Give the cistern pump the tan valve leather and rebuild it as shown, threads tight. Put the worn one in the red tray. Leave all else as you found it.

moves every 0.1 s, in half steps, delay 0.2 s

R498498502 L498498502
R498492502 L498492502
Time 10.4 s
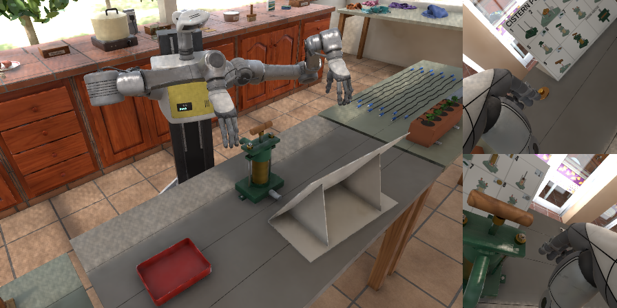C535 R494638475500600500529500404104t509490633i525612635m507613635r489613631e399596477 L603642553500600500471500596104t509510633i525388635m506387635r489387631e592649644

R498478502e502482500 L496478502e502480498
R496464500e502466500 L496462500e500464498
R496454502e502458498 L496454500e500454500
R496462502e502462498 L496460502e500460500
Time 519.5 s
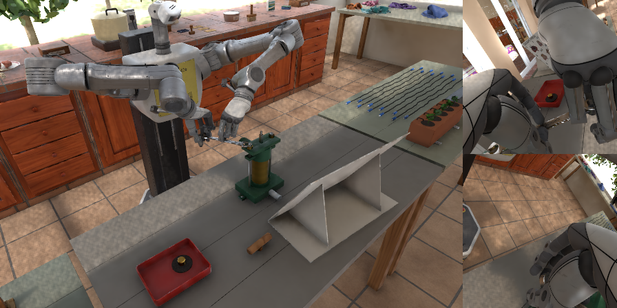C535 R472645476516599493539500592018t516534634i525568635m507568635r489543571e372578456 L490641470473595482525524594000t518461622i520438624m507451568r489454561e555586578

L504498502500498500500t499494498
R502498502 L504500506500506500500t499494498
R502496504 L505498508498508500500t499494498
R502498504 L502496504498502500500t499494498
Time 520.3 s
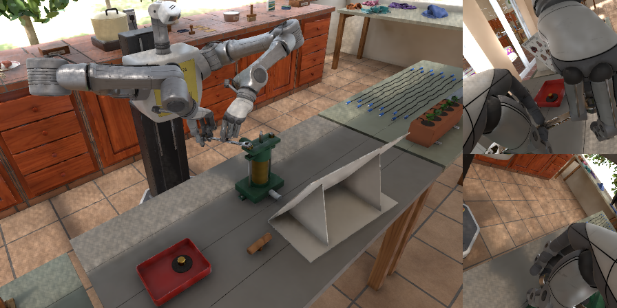C535 R473645476516598493539500592018t516534634i525568635m507568635r489543571e373578456 L491641469473595482525525593000t518461622i520438624m507451568r489454561e555586578

Lt499494498
Rt500502500i500497500m500497500 Lt499494498
Rt501504500i500496500m500496500 L500498502t499494498
Ri500496500 Lt499494498
Rt501503500i500496500m500496500 Lt499494498
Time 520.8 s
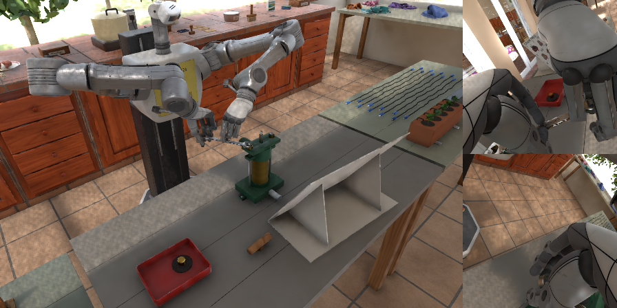C535 R473645476516598493539500592015t516535634i525566635m507566635r489543571e373578456 L491642469473595482525525594000t518461622i520438624m507451568r489454561e555586578

Rt500501500i500500499m499500500 Lt499494498
Rt500505498i500499499m499499499r500500499 Lt499494498
Rt501509497i499497499m499497499r500500497 Lt499494498
Rt501512496i499495499m500495498 Lt500494498
Rt500510497r500500497 Lt500494499
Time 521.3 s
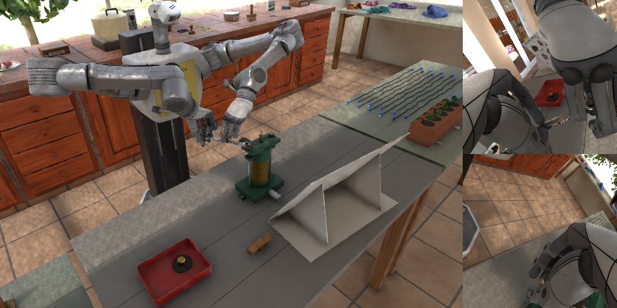C535 R473645476516598493539500592009t517538634i525563634m506563635r489543571e373578456 L491641469473595482525525594000t518461622i520438624m507451568r489454561e555586578

Rt500508498i500497499m500497499r500500497 Lt500494499i500506497
Rt500506498r500500497 Lt500493498
Rt500506498i500498500r500501497
Rt500506498i500497500m500499500r500501497
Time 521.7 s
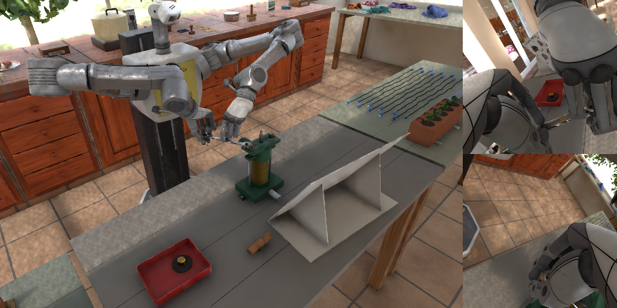C535 R473645476516598493539500592000t518545632i525558634m506558633r489543567e373578456 L492641470473595482525525594001t518462622i520439624m507451568r489454561e555586579

Rt500506498m500499500r500501497
Rt500507498i499497499m500498500r500501497
Rt500506498m500499500
Rt499493503i501504501m501505503r500499506
